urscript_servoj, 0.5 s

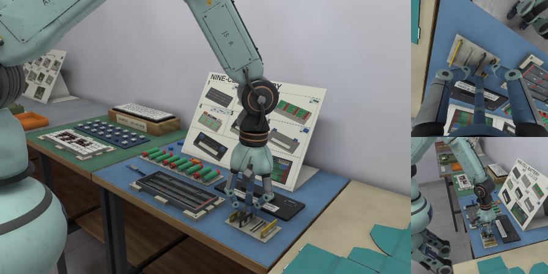R joints 37 38 105 9 31 -136, 369 -300 51, -1 1 -100, -1 100 1, 19, tips 0 -18 147, 15 9 147, -15 9 147. Torso joints 274. Base. Camera -168 -658 442, 69 63 -34, 68 -73 2
servoj([0.6496, 0.6647, 1.8316, 0.1640, 0.5489, -2.3688])
rq_move(221)
set_thumb([0.000, -0.018, 0.147])
set_index([0.015, 0.009, 0.147])
set_middle([-0.015, 0.009, 0.147])
set_torso([0.274])
set_base([0.000, 0.000, 0.0000])

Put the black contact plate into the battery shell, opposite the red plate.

servoj([0.6452, 0.6984, 1.8249, 0.1704, 0.5214, -2.3721])
